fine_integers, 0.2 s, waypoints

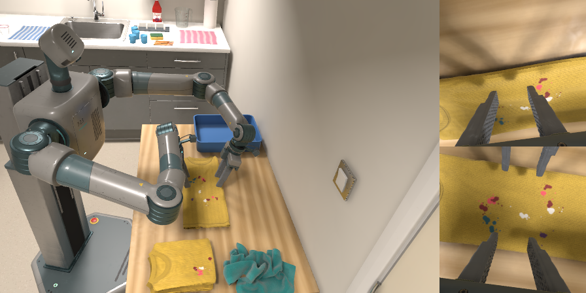R 487 68 843, 30 8 -95, 27 -96 0, 50. L 620 103 842, -30 -8 -95, 26 -96 0, 50. Base. Camera 704 -914 1798, -7 79 -61, 98 16 8
48719,6751,84259,-30391,-4117,-4806,5017,61980,10348,84220,30352,4064,-4784,4958,0,0,0

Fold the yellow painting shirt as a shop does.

48662,6776,82974,-30382,-4140,-4795,5017,62355,10586,83021,30350,4089,-4773,4958,0,0,0
